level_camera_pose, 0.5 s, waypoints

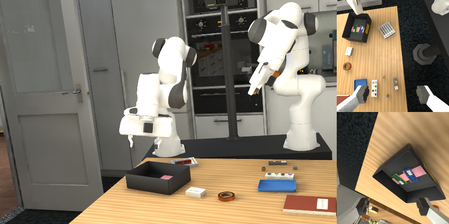R -136 436 1531, -16 93 -33, 95 24 22, 80. L 310 280 1604, -49 86 14, 41 8 91, 80. Camera 1440, -2 20 98, 99 10 0
R466609633484593467595524522080 L577570651451586514541508591080

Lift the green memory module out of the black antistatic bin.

R470617617479591464589503455080
